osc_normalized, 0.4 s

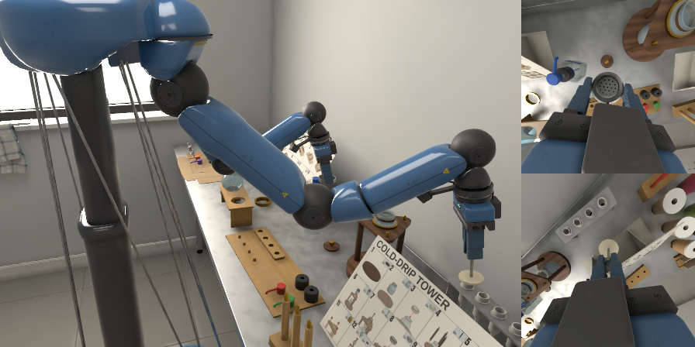R 623 -491 359, 18 -10 -98, -45 -89 0, 12. L 581 81 290, 25 -7 -97, -31 -95 -1, 57. Base. Camera -6 -1012 824, 28 87 -40, 95 -30 1

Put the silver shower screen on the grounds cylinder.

[0.000, 0.000, 0.000, 0.000, 0.000, 0.000, 1.00, 0.000, 0.000, 0.000, 0.000, 0.000, 0.000, 0.00, 0.003, -0.158, 0.000]
